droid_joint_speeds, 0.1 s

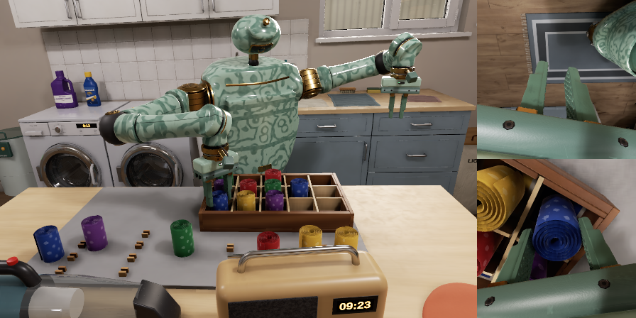R joints 95 64 -80 116 -130 118 0, 452 -312 83, 0 0 -100, 22 -98 0, 48. L joints 131 70 -100 112 153 -128 45, 433 340 213, 0 -1 -100, -69 -72 0, 20. Torso joints 277. Base. Camera 1189 -577 504, -85 38 -37, 42 91 -4

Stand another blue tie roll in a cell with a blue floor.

[0.02, -0.01, -0.02, 0.01, -0.03, 0.02, 0.01, 0.61, 0.00, 0.00, 0.00, 0.00, 0.00, 0.00, 0.00, 0.82, 0.000, 0.000, 0.000, 0.00]
